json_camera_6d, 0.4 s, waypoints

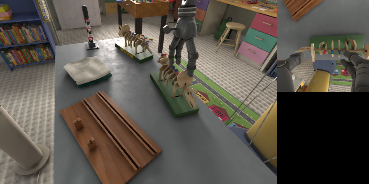R 178 -109 610, 5 88 48, -18 -46 87, 118, tips 0 -70 177, 15 73 178, -15 68 179. Camera 500, 2 -74 -67
{"arm": {"position": [0.178, -0.109, 0.610], "rotation": [-0.981, 0.134, -0.138, -0.185, -0.463, 0.867], "gripper": 0.118, "thumb": [0.000, -0.070, 0.177], "index": [0.015, 0.073, 0.178], "middle": [-0.015, 0.068, 0.179]}}

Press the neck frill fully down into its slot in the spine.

{"arm": {"position": [0.179, -0.126, 0.595], "rotation": [-0.982, 0.128, -0.138, -0.183, -0.487, 0.854], "gripper": 0.120, "thumb": [0.000, -0.072, 0.177], "index": [0.015, 0.071, 0.179], "middle": [-0.015, 0.071, 0.178]}}
